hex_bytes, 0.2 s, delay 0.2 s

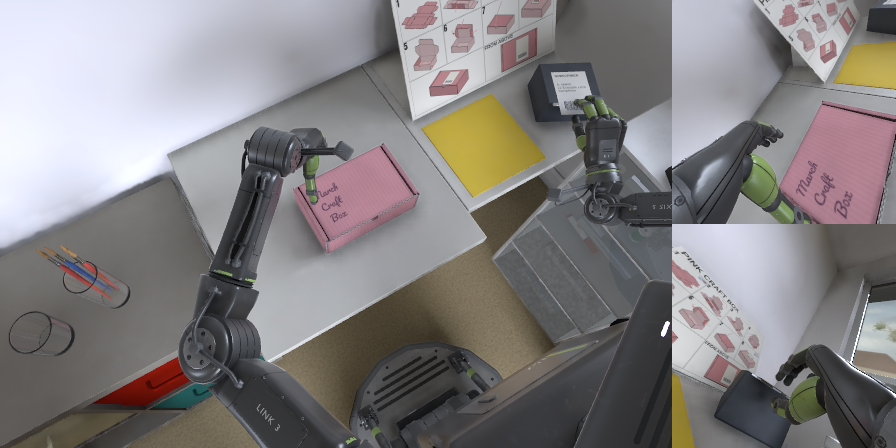R 507 824 597, -2 38 93, -1 -93 38, 23, tips 15 28 125, 24 66 126, 6 66 125, -10 40 66, -21 39 59. L -53 785 438, 15 98 -12, -10 -11 -99, 96, tips 15 20 119, 21 -107 124, 4 -108 124, -12 -107 121, -28 -104 102. Base. Camera 903, -2 92 38, 100 2 0

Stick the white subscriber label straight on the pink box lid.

800800800800800800ED680182B7F98007D07FA8007DE800800800800800800800800800800800800800000800800800800800800800800800800800800800800800800800800
